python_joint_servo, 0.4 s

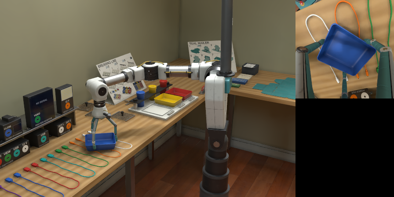R joints 91 0 -93 54 -90 86 -153, 607 137 883, 0 0 -100, 89 46 0, 145, tips 0 -79 200, 68 38 200, -70 39 200. Torso joints 332. Base. Camera -149 1747 1794, 27 -89 -35, -96 -30 0
arm.servo_j([1.581, -0.004, -1.631, 0.935, -1.576, 1.496, -2.677])
arm.gripper.move(0.145)
arm.move_thumb(0.000, -0.079, 0.200)
arm.move_index(0.068, 0.038, 0.200)
arm.move_middle(-0.070, 0.039, 0.200)
torso.move(0.332)
base.move(0.000, 0.000, 0.000)

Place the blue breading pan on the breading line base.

arm.servo_j([1.599, 0.002, -1.622, 0.943, -1.566, 1.513, -2.676])
arm.gripper.move(0.130)
arm.move_thumb(0.000, -0.071, 0.202)
arm.move_index(0.053, 0.031, 0.202)
arm.move_middle(-0.054, 0.031, 0.202)
